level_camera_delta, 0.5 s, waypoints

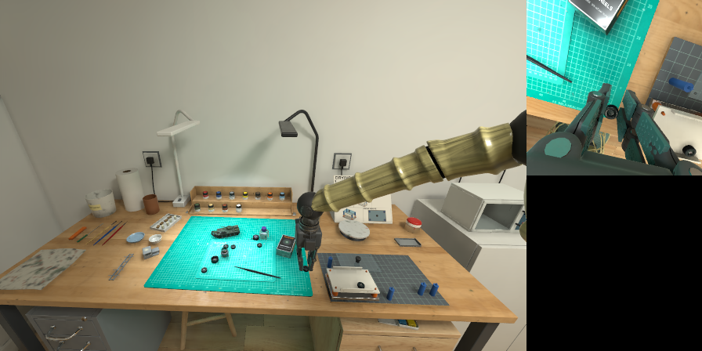R 150 564 561, 0 100 0, 100 0 -4, 21. Base. Camera 646, 0 38 93, 100 0 0

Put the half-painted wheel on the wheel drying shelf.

R612499455499500499479 B500500500
